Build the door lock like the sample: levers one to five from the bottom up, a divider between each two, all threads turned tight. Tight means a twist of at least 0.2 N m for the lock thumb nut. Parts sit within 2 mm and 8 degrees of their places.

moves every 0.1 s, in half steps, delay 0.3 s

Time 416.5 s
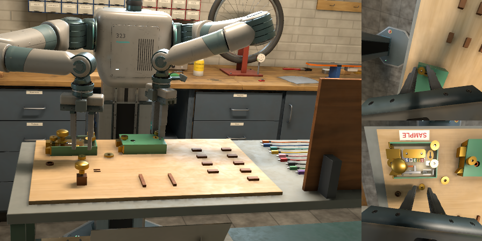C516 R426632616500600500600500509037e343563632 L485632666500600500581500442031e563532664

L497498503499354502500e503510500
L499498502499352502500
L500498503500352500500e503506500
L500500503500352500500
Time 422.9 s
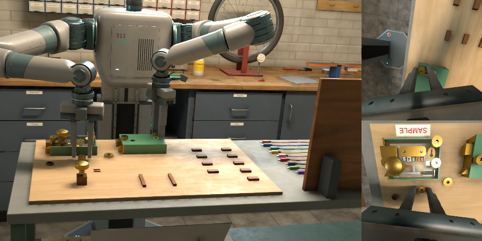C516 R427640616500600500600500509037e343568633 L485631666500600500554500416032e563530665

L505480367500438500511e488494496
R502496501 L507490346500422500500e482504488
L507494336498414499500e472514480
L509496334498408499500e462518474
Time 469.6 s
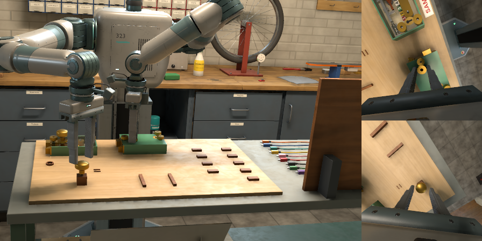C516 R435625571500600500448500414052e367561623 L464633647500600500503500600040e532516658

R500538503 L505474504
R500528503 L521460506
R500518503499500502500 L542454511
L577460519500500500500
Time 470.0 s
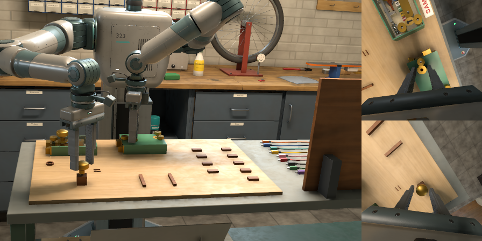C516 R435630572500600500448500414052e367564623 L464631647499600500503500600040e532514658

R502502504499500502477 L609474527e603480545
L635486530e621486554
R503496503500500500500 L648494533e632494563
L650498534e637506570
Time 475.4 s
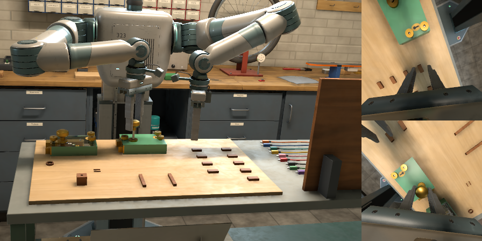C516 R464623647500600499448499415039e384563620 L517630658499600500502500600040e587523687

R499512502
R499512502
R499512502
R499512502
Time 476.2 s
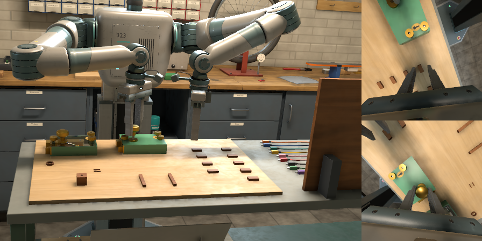C516 R464627647500600499448499415039e384566620 L517630658499600500502500600040e587523687

R497512503
R499510502
hold
R499502502
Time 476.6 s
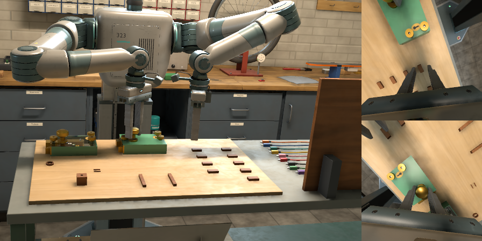C516 R464630647500600499448499415039e384568620 L517630658499600500502500600040e587523687

hold
hold
R499498502
hold
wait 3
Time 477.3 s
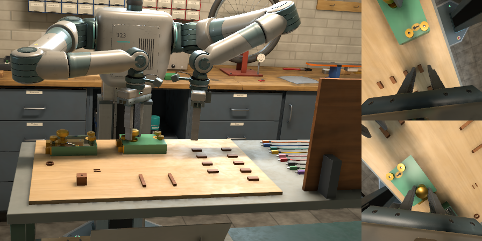C516 R464630647500600499448499415039e384568620 L517630658499600500502500600040e587523687

hold
hold
hold
R499498502500500500510
R499498502500500500509
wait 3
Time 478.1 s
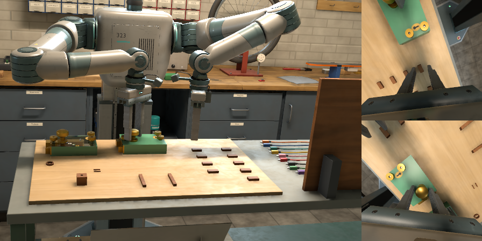C516 R464630647500600499448499415048e384568620 L517630658499600500502500600040e587523687

R499500502
hold
R499490502
R499472502
R499442502
R491418498
R472406490
R446408477500500500520
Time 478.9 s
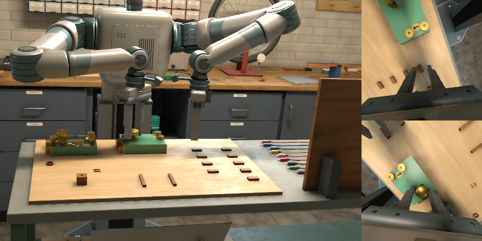C516 R464627647500600499448499415048e384566620 L517630658499600500502500600040e587523687

R415426462
R394446450
R388468448
R395482451
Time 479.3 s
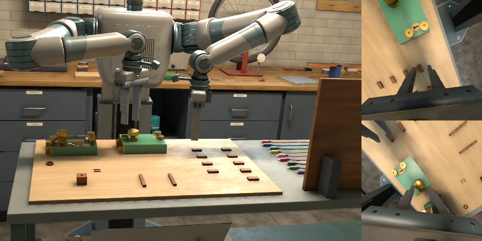C516 R456612643501600499448499415068e377557620 L517630659499600500502500600040e587523687

R412492459500500500500
R430496469
R451498478
R467500486
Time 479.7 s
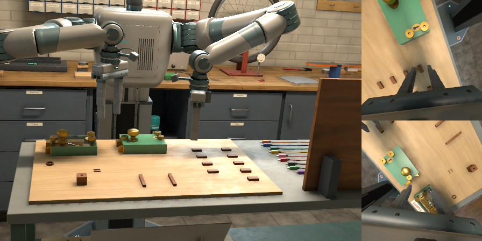C516 R441609635501600499448500415068e358556625 L517630658499600500502500600040e587523687

hold
hold
hold
hold
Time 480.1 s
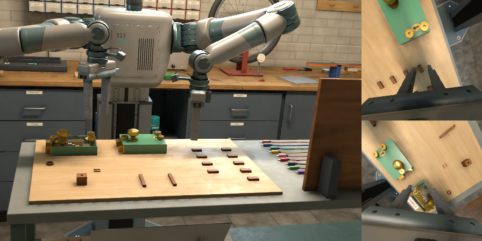C516 R434609632501600499448500415068e350556628 L517630658499600500502500600040e587523687

hold
hold
hold
hold
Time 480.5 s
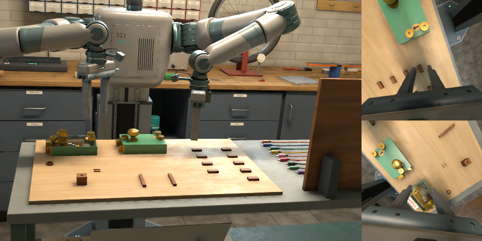C516 R434609632501600499448500415068e350556628 L517630658499600500502500600040e587523687

hold
hold
hold
hold
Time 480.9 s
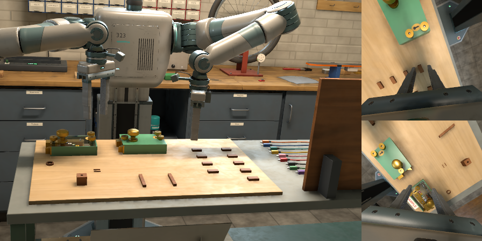C516 R434609632501600499448500415068e350556628 L517630658500600500502500600040e587523687

done
